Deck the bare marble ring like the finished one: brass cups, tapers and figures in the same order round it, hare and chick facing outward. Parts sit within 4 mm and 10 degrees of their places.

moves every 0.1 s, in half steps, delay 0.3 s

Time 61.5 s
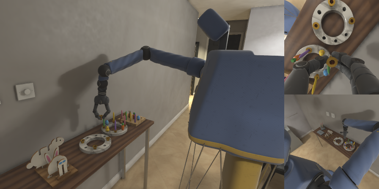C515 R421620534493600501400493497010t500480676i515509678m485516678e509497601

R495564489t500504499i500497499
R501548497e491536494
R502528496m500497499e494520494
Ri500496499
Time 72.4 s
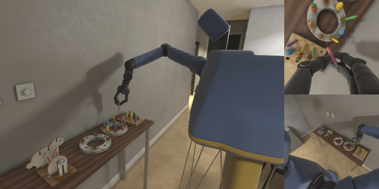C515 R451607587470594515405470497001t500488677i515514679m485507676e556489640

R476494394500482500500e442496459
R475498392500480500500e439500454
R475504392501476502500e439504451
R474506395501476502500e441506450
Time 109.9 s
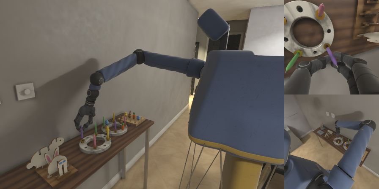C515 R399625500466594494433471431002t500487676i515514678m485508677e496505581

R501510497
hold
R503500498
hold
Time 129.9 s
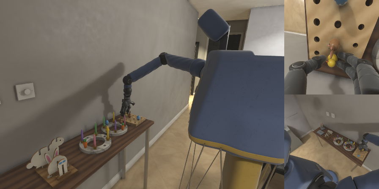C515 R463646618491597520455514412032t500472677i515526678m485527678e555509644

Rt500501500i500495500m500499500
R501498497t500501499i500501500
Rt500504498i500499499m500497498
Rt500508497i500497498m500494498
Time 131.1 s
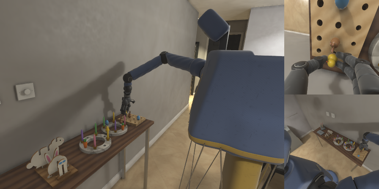C515 R462640618490597520457514411022t500477676i515521678m485522678e556507644

R465424435499476510500i500497499
R465424432499476510500t500506498e496468491
R462428431500472512500e495468489
R462434427502466511500e492472488
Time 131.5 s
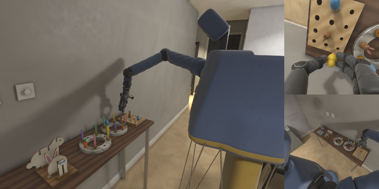C515 R456627607481597517473511404022t500477676i515521677m485522678e557500643

R458438425504462507500e477474479
R455446420507460503500e464472471
R451454415507458500500e450476461
R450464413509458499500e444476455
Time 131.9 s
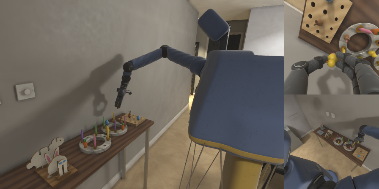C515 R447611592471595512495511401022t500477676i515521677m485522678e555492640

R449472411509460499500e441478450
R450480409509460499500e439484447
R449488407509462499500e438490445
R449494407507466500500e436498442
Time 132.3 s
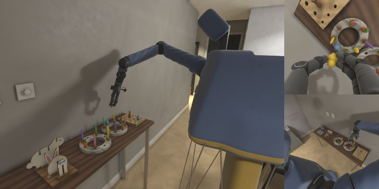C515 R436603573468594508527518405022t500477676i515521677m485522678e544485631

R447498408506468498500e435500437
R448502410505470497500e435504433
R448506410503468493500e436508432
R448510410501464490500
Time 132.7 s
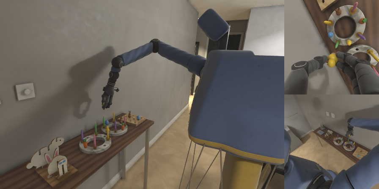C515 R424601552467594505552523418022t500477676i515521677m485522678e529481617

R448518410498462487500
R449528414497462488500
R455542424497468492500e446538435
R468560440498478497500e454546449
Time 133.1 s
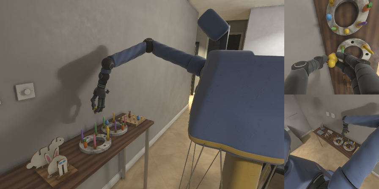C515 R412603532473596499574520435022t500477676i515521678m485522678e515481601

R477572458498488501500e464556466
R489578476e474558481
R498580489e480560492
R501582497e485560495
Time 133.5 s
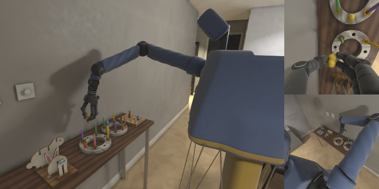C515 R403615517480598492587514452022t500477676i515521677m485522678e502489586

R502572499e488554496
R503552498e491542497
R501528497
hold
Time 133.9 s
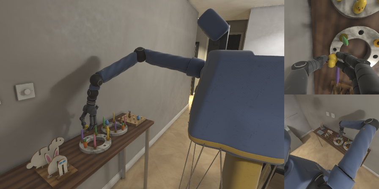C515 R402634515480598492587514453022t500477676i515521677m485522678e498500583

R502500499
hold
hold
R502506499498496501500
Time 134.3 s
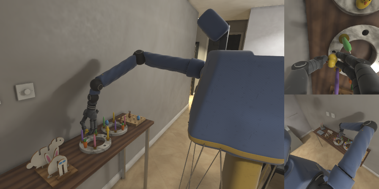C515 R401640515479597492587515453022t500477676i515521677m485522678e496506582

R502516499498492501500
R500518500
R501514497
hold
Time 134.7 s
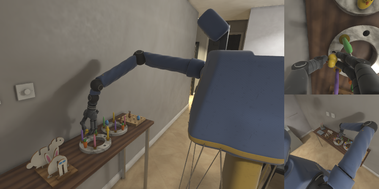C515 R402641515479597491588515454022t500477676i515521677m485522678e497506583

R502500496
hold
hold
R501508497
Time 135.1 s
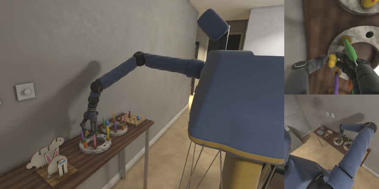C515 R401644515479597490588515456022t500477676i515521677m485522678e496509583

R501514497
R501510497
hold
hold
Rt500503500i500498500m500497499
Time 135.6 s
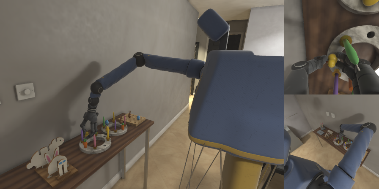C515 R401646515479597490588515456022t500477676i515521677m485522678e496510583

Rt500501500i500500501m500499500
Rt500499500i500502500m500502500
Rt500497499i500503500m500503500
Rt500496500i500505500m500504500
R502498499t500494500i500508501m500506500
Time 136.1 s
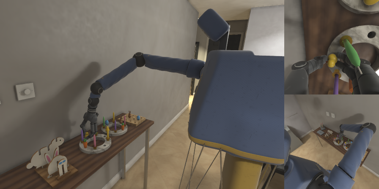C515 R401646515479597490588515455022t500477677i515521677m485522678e496510583

Ri500509501
Ri500510501m500503500
Ri500510502
Ri500509502
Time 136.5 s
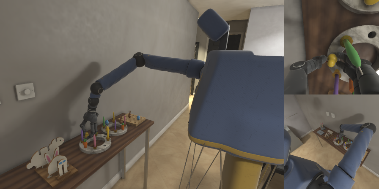C515 R401646515479597490588515456030t500473676i515523677m485526678e496510583

R502490496i500509502
R502472496
R501446497i500502501
R501422497i500496500e509454503
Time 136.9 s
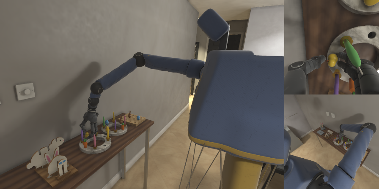C515 R401646515479597490588515456036t500470677i515528677m485529678e496510583

R506404501i500494499e513442506
R510394505e519438511
R524400518501500502500e528440525
R545414535505498504500e541438540
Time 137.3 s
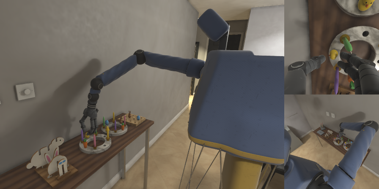C515 R401635515479597490588515455039t500470677i515534679m485529678e498503584

R563436552512498507500
R574456562516498513500
R580472567516498513500
R583482568513498508500e559466557
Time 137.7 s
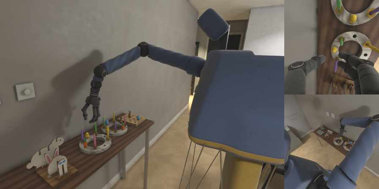C515 R407614520477597492588518456037t500470677i515530678m485529678e505488591

R580488567509496503500
R581492569509496499500
R582494571508498497500
R581496569505498497500e567492562
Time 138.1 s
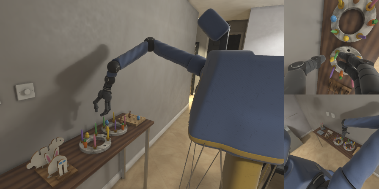C515 R424607535467594502586531460037t500470677i515530678m485529678e519478604

R582500571505496497500e570494559
R581500569505496497500e571506561
R583504568506498494500e574536573
R581506569506496494500e575544571
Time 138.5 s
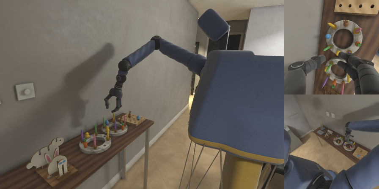C515 R442606552467594506587533464037t500470677i515530678m485529678e534474618

R581512569507496496500e576526558
R578514568507496496500e574536554
R580520567510498493500e575554561
R579524566511498495500e569544548
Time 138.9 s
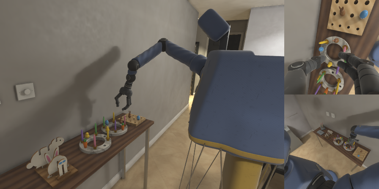C515 R460608568469595508589532468037t500470677i515530678m485529678e551479633

R576528565511498495500e568530539
R576532565509498496500e572532537
R569534558509498499500e573548538
R556534545507500500500e568564539
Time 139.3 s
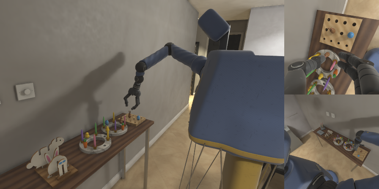C515 R478612584472595513591531472037t500470677i515530678m485529678e568487645

R539532530507500500500e543554525
R518528512
R503518498
R499506496
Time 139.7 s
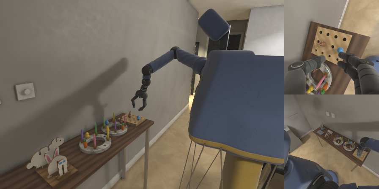C515 R493620597472594519591532475037t500470677i515530678m485529678e584496653

R501498497500500500500
hold
hold
R501512494t500501500m500498500
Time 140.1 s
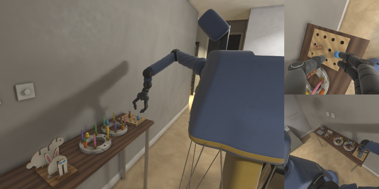C515 R495625599472594521592532476037t500470677i515530678m485529678e584500654

R500530493t500505499i500497500m500496499
R499550496t500501500i500499500m500498500
R501560497t500504499i500497499m500497499
R502556499t500499500i500499500m500500501
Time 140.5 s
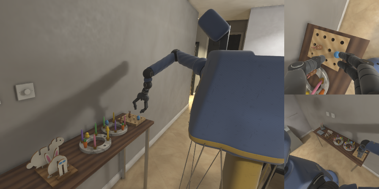C515 R495626599472594520592532476037t500470677i515530678m485529678e584501655

R503544498m500501500e508554509
R502532496t500499501m500501500e514548510
R502522496
R501510497
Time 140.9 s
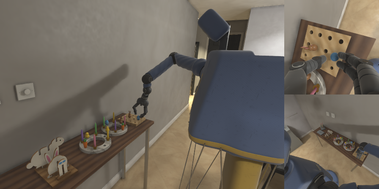C515 R495639599473594520592532476031t500473676i515527677m485526678e581509655

hold
R501496497
hold
hold
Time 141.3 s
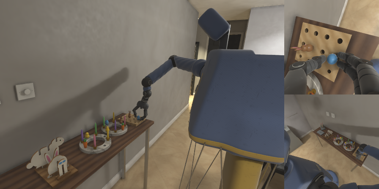C515 R495645599472594520592532476033t500472677i515527678m485527678e581515655

hold
Rt500506500i500496500m500495500
hold
Rt500506500i500496500m500495500
Rt500506500i500496500m500495500
Rt500500499i500499500m500500499
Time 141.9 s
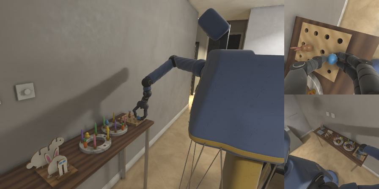C515 R495645599472594520592532476028t500475677i515526678m485525678e581515656

Rt500504498i500498499m500498499
Rt500507497i500496498m500496498
Ri500496499
R501490497t500506498m500495499
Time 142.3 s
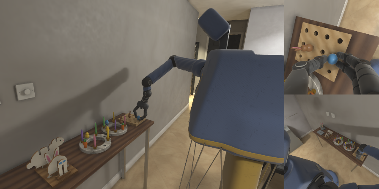C515 R495645599472594520592532476024t500477677i515524678m485523678e581515656

R501478497t500503499i500497499m500497499
R501470497
R500466493500498500500
R492460484499496498500
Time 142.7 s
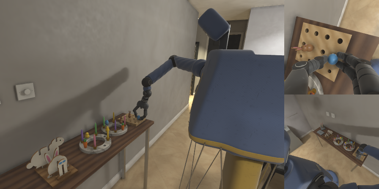C515 R495644599472594520591532476022t500479676i515524678m485523678e581515656

R479450471499492498500e486474493
R465438458497490499500e474462486
R458428446496490498500
R453422440496490498500
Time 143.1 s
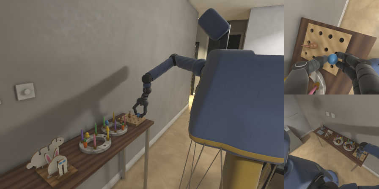C515 R493636597472594519592532478022t500478676i515524678m485523678e582511656

R452422438497492499500
R452424438497492499500
R452426438497490499500e452454467
R450428435498490501500e455452467
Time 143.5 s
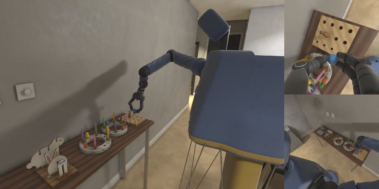C515 R483620585471595514594531484022t500478676i515524678m485523678e573502651

R449432433500488500500e451460465
R447438430500484500500e449466462
R443446427500482500500e448470460
R441464424501480502500e442482459
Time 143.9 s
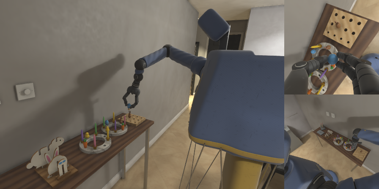C515 R472604571471595511595530491022t500478676i515524678m485523678e562491643

R440488422501480502500e435496456
R441514421501480502500t500504499m500496499e429514453
R439530421502484503500e426524453
R441542424502486503500t500505499i500496499e426528448
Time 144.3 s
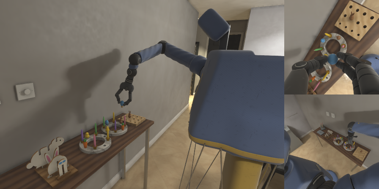C515 R459595555469595507595530505022t500478676i515524678m485523678e548483633

R445550426502488503500e427536447
R448558429502490503500e430544448
R451564432502490503500t500505498e434546447
R455570439501492502500e443550453
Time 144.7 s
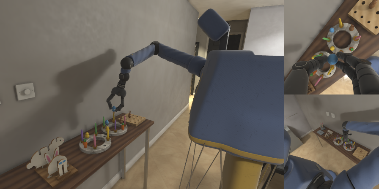C515 R445603538468595505594531517022t500478677i515524678m485522678e530486621

R463574450499494503500e453556461
R476580468499496503500
R490582485
R498572494
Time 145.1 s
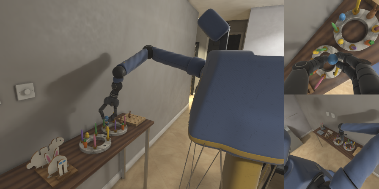C515 R434618524467594504592531523022t500479676i515524678m485523678e515495607

R502554499
R502532499
R503512498
hold
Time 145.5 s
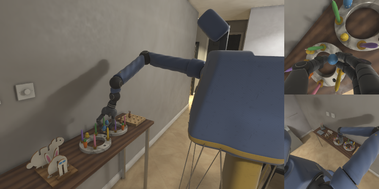C515 R432635521467594504592531524022t500479676i515524678m485523678e509507603

hold
hold
R496506498503498493500
R493514497504498488500
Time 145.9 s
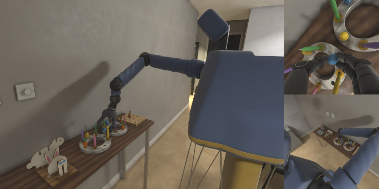C515 R432638521466594504592532524022t500479676i515524678m485523678e508510603

R495516496503500491500
R499514498
hold
hold
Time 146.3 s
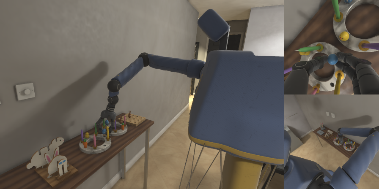C515 R431641521472596505593526526022t500479676i515524678m485523678e506511600

R502498499
hold
hold
hold
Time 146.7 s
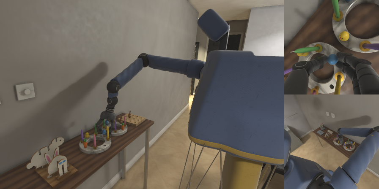C515 R431642521472596505593526526022t500479676i515524678m485523678e505512600

R501500497
hold
hold
R501498497
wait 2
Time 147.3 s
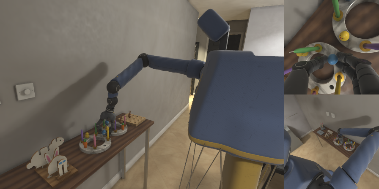C515 R431643521472596505593526526022t500479676i515524678m485523678e505512599

R501508497
R501518497e495514496
R501514497e496510498
Re501502502
